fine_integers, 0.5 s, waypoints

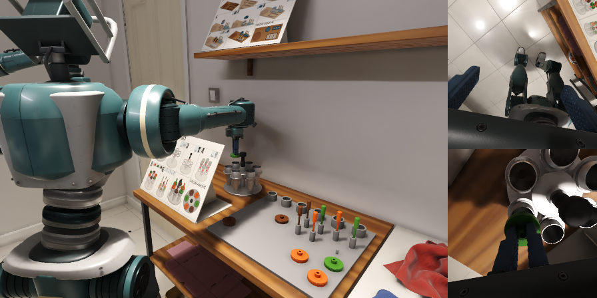R 590 -389 165, -1 0 -100, -96 -27 1, 13. L 309 170 389, 0 0 -100, 0 -100 0, 110. Base. Camera -552 -432 511, 96 8 -28, 8 -100 -1
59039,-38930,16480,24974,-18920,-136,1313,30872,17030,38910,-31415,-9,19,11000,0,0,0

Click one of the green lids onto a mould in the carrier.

58970,-39177,13143,25011,-18950,-39,26,30872,17030,38911,-31415,-9,18,11000,-3,-2,0
